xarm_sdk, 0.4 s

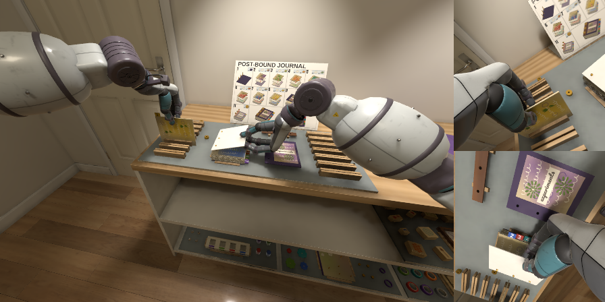R 771 42 89, 24 92 -32, -6 -31 -95, 0, tips 22 49 153, 30 66 154, 6 67 154. L 796 319 128, 10 -1 -99, -99 0 -10, 13, tips 21 -42 153, 30 -74 155, 6 -75 154. Base. Camera 265 16 413, 78 15 -61, 18 -98 0
right.set_servo_cartesian([771.2, 42.1, 89.0, -108.5, -1.2, -14.3])
right.set_gripper_position(0)
right.move_thumb(21.8, 48.6, 153.3)
right.move_index(30.1, 65.5, 154.5)
right.move_middle(6.3, 67.1, 154.3)
left.set_servo_cartesian([795.9, 318.5, 127.8, -174.2, -0.4, -90.2])
left.set_gripper_position(89)
left.move_thumb(21.2, -41.8, 152.9)
left.move_index(29.9, -74.4, 154.6)
left.move_middle(5.8, -75.1, 154.3)
base.move(0.0, 0.0, 0.0)

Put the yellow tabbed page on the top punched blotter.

right.set_servo_cartesian([770.1, 41.9, 83.2, -108.5, -1.2, -14.4])
right.move_thumb(23.9, 60.4, 149.4)
right.move_index(29.7, 56.9, 151.6)
right.move_middle(5.7, 64.0, 152.9)
left.set_servo_cartesian([796.2, 318.3, 124.1, -174.1, -0.4, -90.2])
left.set_gripper_position(87)
left.move_thumb(21.3, -42.1, 152.9)
left.move_index(29.9, -74.6, 154.7)
left.move_middle(5.8, -74.5, 154.4)
base.move(0.1, -0.1, 0.0)
